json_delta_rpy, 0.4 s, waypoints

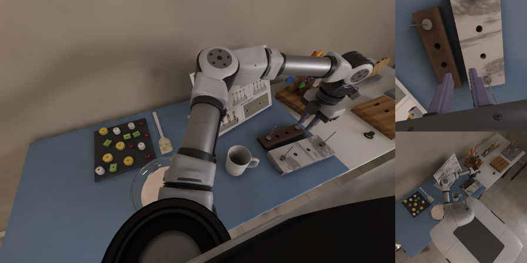R 449 -540 153, 0 1 -100, -100 3 0, 25. Base. Head -22 52. Camera 240 -28 606, 57 -23 -79, -38 -93 0

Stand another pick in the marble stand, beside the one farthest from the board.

{"arm": {"position": {"x": 50.8, "y": -87.8, "z": -5.1}, "rotation": {"roll": -0.3, "pitch": -0.3, "yaw": 0.0}}, "base": {"forward": 0.1, "left": 0.0, "turn_left": 0.0}}
